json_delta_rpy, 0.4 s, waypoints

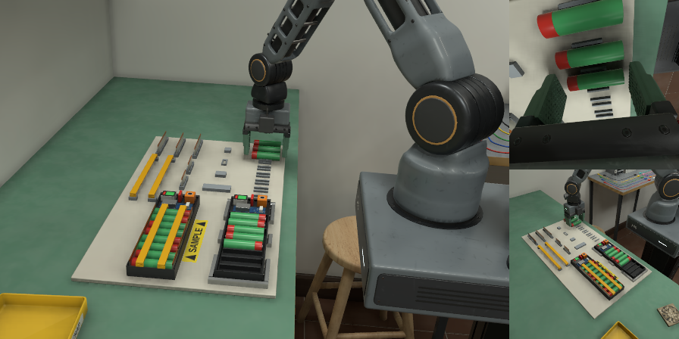R 374 -295 35, 0 0 -100, -100 -3 0, 75. Base. Camera 291 849 559, 8 -89 -45, -99 -11 5

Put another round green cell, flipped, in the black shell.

{"arm": {"position": {"x": 0.1, "y": -0.1, "z": 0.2}, "grip": 0.37}, "base": {"forward": 0.2, "left": 0.0, "turn_left": 0.0}}
